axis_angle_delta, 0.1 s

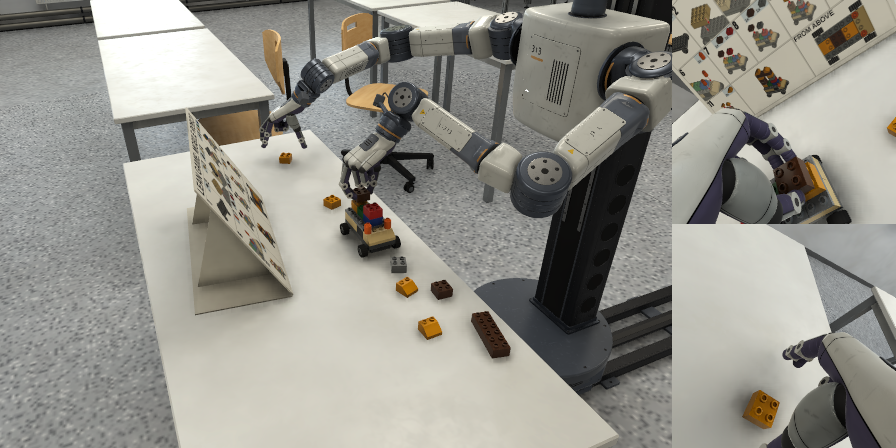R 643 -450 818, 0 0 -100, 85 -53 0, 96, tips 16 -12 123, 24 106 124, 6 106 125, -10 40 66, -21 39 60. L 603 -16 866, 0 -1 -100, -100 0 0, 26, tips 15 -26 124, 23 -66 125, 6 -67 125, -10 -42 56, -22 -42 51. Base. Camera 1066 959 1455, -32 -78 -53, -92 39 -2

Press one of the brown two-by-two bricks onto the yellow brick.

right position: 0.0 0.0 0.0; thumb: 0.0 0.0 0.0; index: 0.0 0.0 0.0; middle: 0.0 0.0 0.0; ring: 0.0 0.0 0.0; little: 0.0 0.0 0.0
left position: 0.1 -0.1 -0.2; rotation: -0.82 0.10 0.57 1.7; gripper: 1.1; thumb: 0.3 -3.2 -1.2; index: -0.2 1.7 -0.5; middle: -0.1 1.5 -0.6; ring: 0.0 0.1 0.0; little: 0.0 0.0 0.0
base: 0.0 0.0 0.0
